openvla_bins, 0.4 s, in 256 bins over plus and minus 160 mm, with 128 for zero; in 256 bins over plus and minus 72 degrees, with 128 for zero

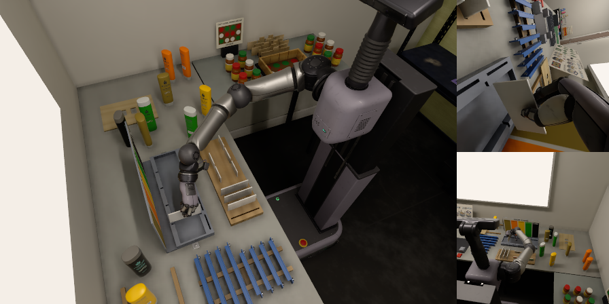R -147 202 958, -40 73 56, 41 69 -60, 0, tips 13 35 104, 19 45 105, 6 45 105, -9 35 47. Base. Camera 955, 1 -60 -80

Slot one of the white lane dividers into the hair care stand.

128 129 129 128 127 128 0 128 128 128 128 128 128 128 128 128 128 128 128 128 128 128
